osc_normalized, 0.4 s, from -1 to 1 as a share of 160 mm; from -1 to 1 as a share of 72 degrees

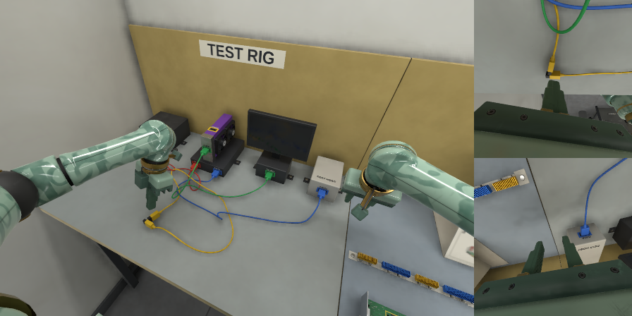R 614 -92 118, 36 0 -93, 1 100 1, 36. L 389 427 77, -33 11 -94, -30 -95 0, 0. Base. Head 25 41. Camera 137 36 598, 68 32 -66, 43 -90 0

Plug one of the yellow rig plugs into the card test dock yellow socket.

[0.000, 0.000, 0.000, 0.000, 0.000, 0.000, 0.35, -0.025, 0.004, -0.103, -0.002, 0.003, -0.006, 1.00, 0.000, 0.000, 0.000, 0.000, 0.000]
